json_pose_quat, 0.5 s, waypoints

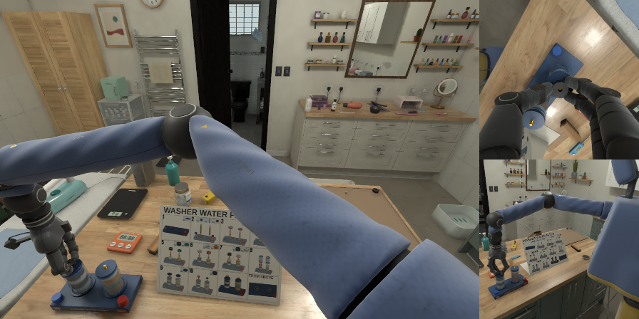R 680 385 160, 0 0 -100, 96 27 0, 19, tips 0 -22 176, 15 19 177, -15 20 177. Base. Camera 145 -22 780, 83 -22 -51, -25 -97 0
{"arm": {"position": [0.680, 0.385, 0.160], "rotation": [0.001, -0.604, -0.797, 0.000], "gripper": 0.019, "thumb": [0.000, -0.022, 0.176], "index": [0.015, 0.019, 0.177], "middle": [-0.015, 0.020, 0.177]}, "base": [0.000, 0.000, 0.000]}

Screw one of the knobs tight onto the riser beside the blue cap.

{"arm": {"position": [0.682, 0.384, 0.160], "rotation": [-0.001, -0.520, -0.854, -0.001], "gripper": 0.025, "thumb": [0.000, -0.026, 0.176], "index": [0.015, 0.023, 0.178], "middle": [-0.015, 0.023, 0.178]}}
